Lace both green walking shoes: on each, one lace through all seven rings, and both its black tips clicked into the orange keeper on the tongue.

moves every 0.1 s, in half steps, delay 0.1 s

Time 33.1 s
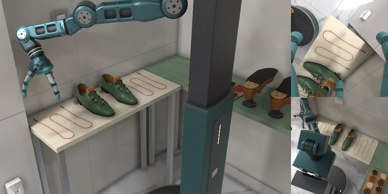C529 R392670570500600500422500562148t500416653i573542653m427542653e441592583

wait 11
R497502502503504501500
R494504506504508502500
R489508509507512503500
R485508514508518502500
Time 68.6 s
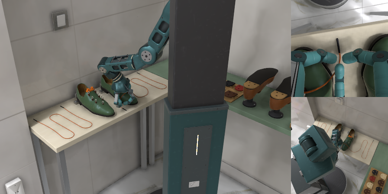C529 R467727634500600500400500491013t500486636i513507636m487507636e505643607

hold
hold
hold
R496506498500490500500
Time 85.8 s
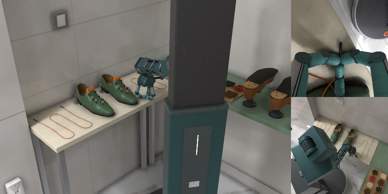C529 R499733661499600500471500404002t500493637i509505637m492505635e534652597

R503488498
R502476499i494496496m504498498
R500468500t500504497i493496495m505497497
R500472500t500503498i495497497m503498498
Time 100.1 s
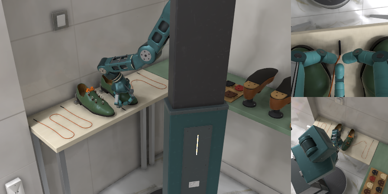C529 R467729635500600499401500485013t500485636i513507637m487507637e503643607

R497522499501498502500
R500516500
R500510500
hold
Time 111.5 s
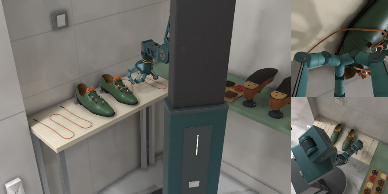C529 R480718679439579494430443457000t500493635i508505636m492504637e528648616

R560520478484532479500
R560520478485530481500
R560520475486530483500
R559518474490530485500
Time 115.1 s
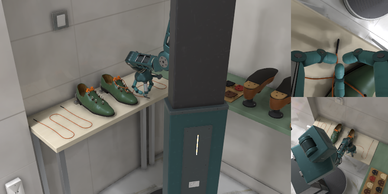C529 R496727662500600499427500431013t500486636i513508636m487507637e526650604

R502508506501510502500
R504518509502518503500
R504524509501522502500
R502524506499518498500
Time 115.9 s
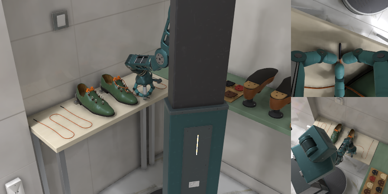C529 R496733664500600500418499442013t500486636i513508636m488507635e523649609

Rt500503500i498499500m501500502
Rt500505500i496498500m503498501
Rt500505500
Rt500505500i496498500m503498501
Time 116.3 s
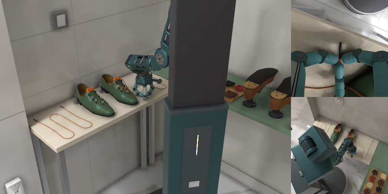C529 R496733664499600500418499442009t500488636i512507636m489506635e523649609

R502504496t500504500i496498500m503498502
Rt500504500i496498500
Rt500505500i496497500m503498501
Rt500505500i495497500m499501501
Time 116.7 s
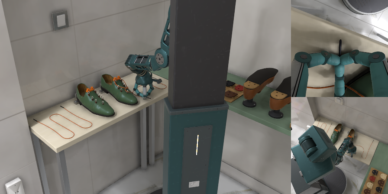C529 R496733664499600500418499442000t500493637i508505637m493504636e523649609

Rt500502499i498499499m501500500
Rt500505496i494497495m504497497
Rt500507495i491495493m508495495
Rt500509493i489494491m510494493
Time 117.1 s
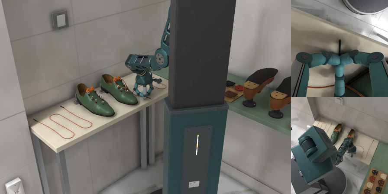C529 R496733664499600500418500442000t500494638i508504638m493504636e523649609

Rt500509494
R502496496
R502482496
R502470499
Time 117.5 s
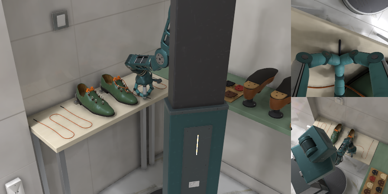C529 R496732663500600500418499442000t500494638i507504638m493504636e523649609

R500468500t500507495i492495494m506496495
R500478500t500505497i494497496m504498497
hold
hold
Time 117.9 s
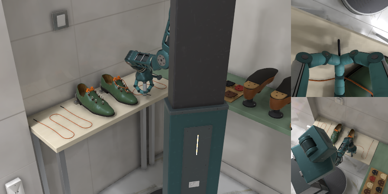C529 R496727663500600500418500442000t500494638i507504638m493504637e525650607

hold
R493486504507502507500
R485472507515504519500
R470460510531504540500
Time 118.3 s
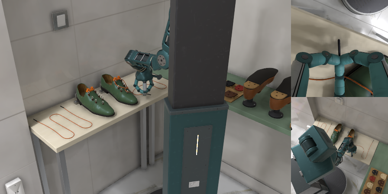C529 R495726664498600501418499442000t500494638i507504638m493504637e525650606

R458456513544506557500
R450452515551506567500t500506496m505497496
R447452518552506569500i493496494m506497495
R446450520551506572500t500507495i492495494m507496495
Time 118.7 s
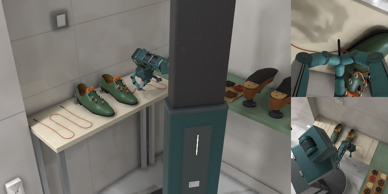C529 R487717667465589528419485444000t500494638i507504638m493504637e537652593

R445450526547504572500i491495493m508496494
R445446529542502573500t500508494i490494492m508495493
R444442531537498572500t500509493i489494491m509495492
R442442528526492569500
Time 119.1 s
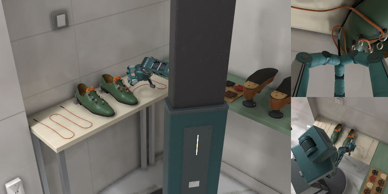C529 R475705673431549553429466438000t500494638i507504638m493504637e545652585

R441444526515488564500m509495493
R447464510506490546500t500508495i491495493m508496494
R456484495502494525500t500507495m507496495
R475496490499496510500t500505497i494497496m504497497
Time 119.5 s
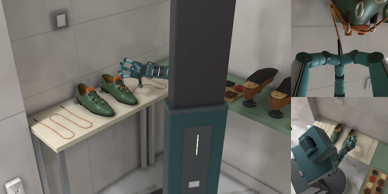C529 R463693677415508552451449429000t500494638i507504638m493504637e541652588

R491500494
Rt500505496
hold
R501500502
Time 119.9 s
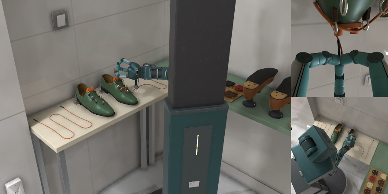C529 R459693676414505551455447428000t500494638i507504638m493504637e541652589

hold
R501502502497500499500
R499506503494502499500
R500508500494502499500
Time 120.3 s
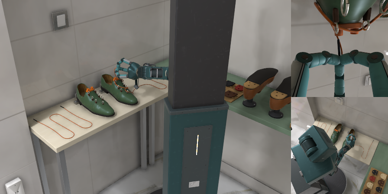C529 R459693676414505551455446429000t500494638i507504638m493504637e541652589

R503508498
R508506495
R510504493
R508504495
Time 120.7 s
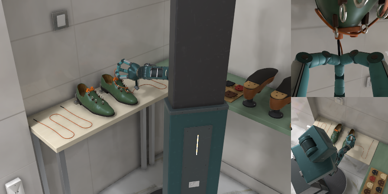C529 R460695676414507551454445431000t500494638i507504638m493504637e541652589

R505504497
R498504501
R493506504
Ri494496495m505497496
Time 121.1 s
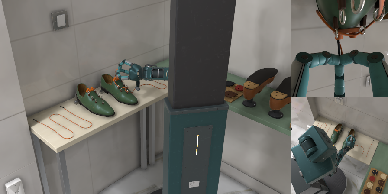C529 R461695675414507551454445430000t500494638i507504638m493504637e541652589

R497504502t500506495i493496494m506497495
Rt500507495i492495494m507496495
Ri491495493m507496494
Rt500508494i490494492m508495493
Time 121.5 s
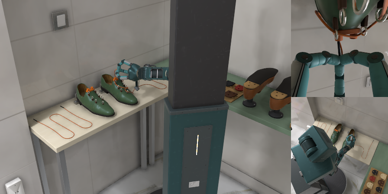C529 R460695676414507551454445430000t500494638i507504638m493504637e540652590

R502506499t500509493i489494491m509495492
R502510499m509495493
R500516500
R502518499
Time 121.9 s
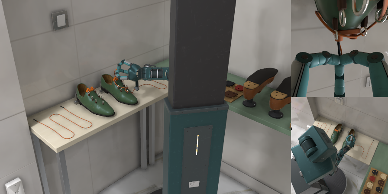C529 R460696676414506551454445430000t500494638i507504638m493504637e540652590

R503520498
hold
hold
hold
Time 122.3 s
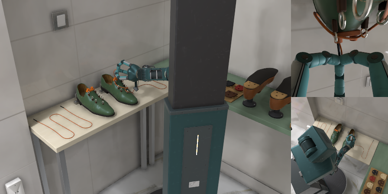C529 R459696676414505551455445430000t500494638i507504638m493504637e539652591

hold
R509522496
hold
R509524496
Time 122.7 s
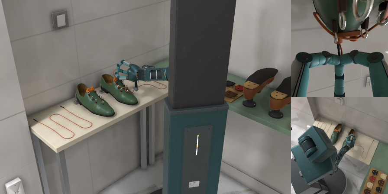C529 R459696676414505551455445430000t500494638i507504638m493504637e539652591

hold
hold
hold
R513520491
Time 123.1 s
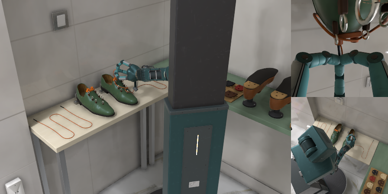C529 R458696677414505551455445430000t500494638i507504638m493504637e539652592

R513508491
R513496491
R508488497
R499480503
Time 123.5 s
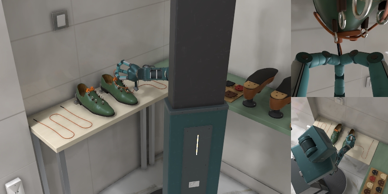C529 R460696676414506551454445430000t500494638i507504638m493504637e540652590

hold
R497492499t500507495i492495494m507496495
Rt500505497i494497496m504498497
Rt500505496
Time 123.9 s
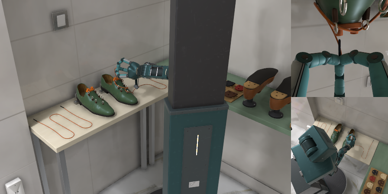C529 R459693676414507551454445431000t500494638i507504638m493504637e541652589

hold
hold
R498500501506500501500
R497500502513500501500
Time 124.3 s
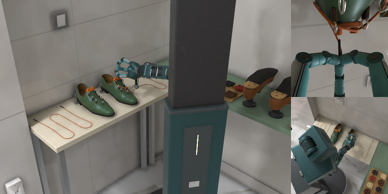C529 R459693676414507551454445430000t500493638i507504638m493504637e541652589

R496502500514498503500
R497506499
R502508499
R505506497
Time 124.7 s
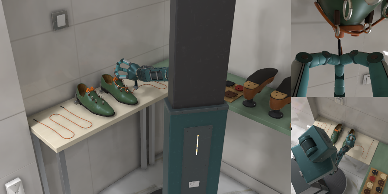C529 R459694676414502551455449426000t500493638i507504638m493504637e540652590

R508506495
R510504493
R508504495
R504504500
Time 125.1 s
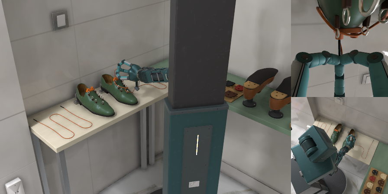C529 R460695675414502551455449426000t500493638i507504638m493504637e540652590

R501506502
R497506502
R497504502
hold
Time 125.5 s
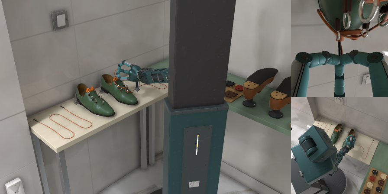C529 R460696675414502551455449426000t500493638i507504638m493504637e540652590

Rt500506496i493496495m505497496
Ri494497495
hold
R498504501
R498508501
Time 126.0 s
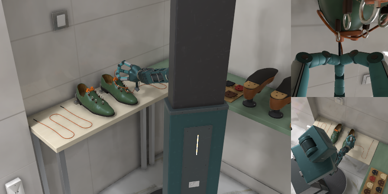C529 R460696675414502551455449426000t500493638i507504638m493504637e540652590

R499512498
R501514497i493496495
R501514497t500507495i492496494m506496495
Ri491495493m507496494
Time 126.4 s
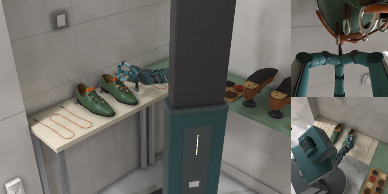C529 R460697675414501551456449426000t500493638i507504638m493504637e539652591

Rt500508494i491495492m508495494
Rt500509494i490494492m509495493
Rt500509493i489494491
hold
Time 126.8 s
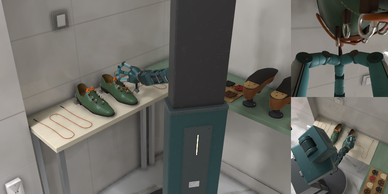C529 R460698675414502551455449426000t500494638i507504638m493504637e539652591

R500498500t500504495i494496494m505497495
R500494500t500497497i501501497m498501498
Rt500492499i505503499m494503500
R502496499t500492500i506503500
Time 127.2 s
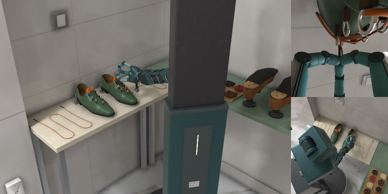C529 R460697675414502551455449426001t500492636i508505636m492504635e539652591

R510496493
R518494488i502501500
R525494486
R523494488
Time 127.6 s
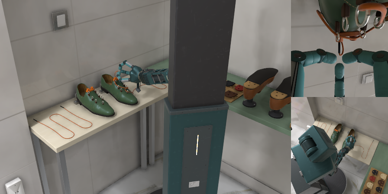C529 R463696674414502551455449426013t500485636i513507636m488507637e541652589

R512496492
R503498498
hold
hold
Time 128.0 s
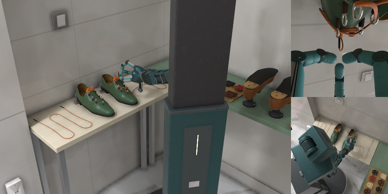C529 R465696672414502551455449426013t500485636i513507636m488507637e543652586

R506490506498512504500
R514480515494526509500
R525478531479544519500
R533484550463556531500
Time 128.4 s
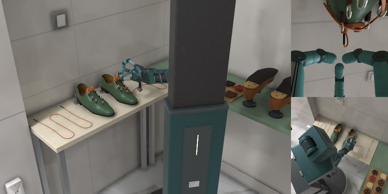C529 R467693675421500561449445434013t500485636i513507636m488507637e544652586

R535492558448558541500
R535496558441554548500
R533498555437550553500
R529496553437548557500
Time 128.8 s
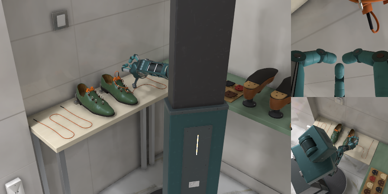C529 R475691687449509586453414481013t500485636i513507636m488507637e542652589

R528494551438548559500
R529492548438550559500
R527492549438554559500
R527492549438558559500
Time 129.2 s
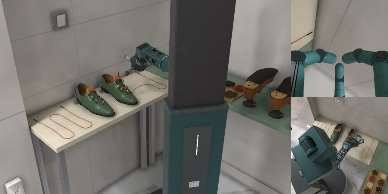C529 R482691698472532591494405532013t500485636i513507636m488507637e536652596

R526492548440562558500
R527492545443564556500
R525492543444568553500
R527490545444572550500
